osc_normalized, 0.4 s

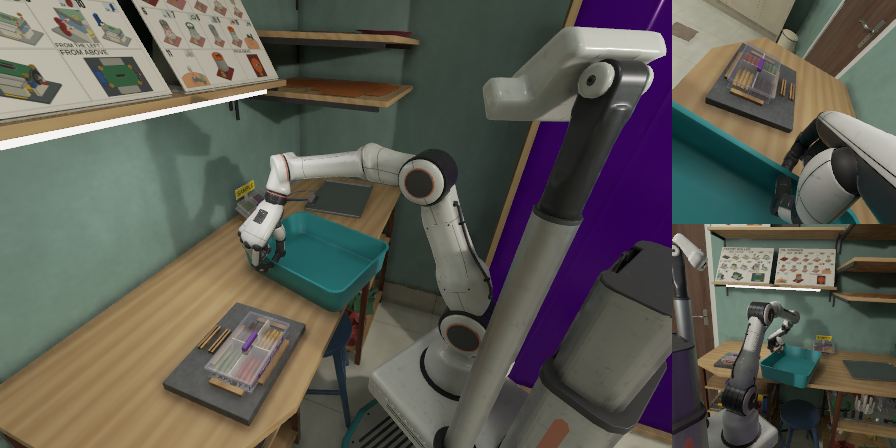R 542 274 66, 2 -15 -99, -28 95 -14, 0, tips 25 55 155, 27 75 157, 9 64 89, -14 61 80, -31 59 72. Base. Camera -177 585 652, 69 -52 -49, -58 -81 4

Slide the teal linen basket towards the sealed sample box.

[0.336, -0.135, 0.000, -0.007, -0.005, -0.361, 1.00, 0.000, 0.000, 0.000, 0.000, 0.000, 0.000, 0.000, 0.000, 0.000, 0.000, 0.000, 0.000, 0.000, 0.000, 0.000, 0.000, 0.000, 0.000]
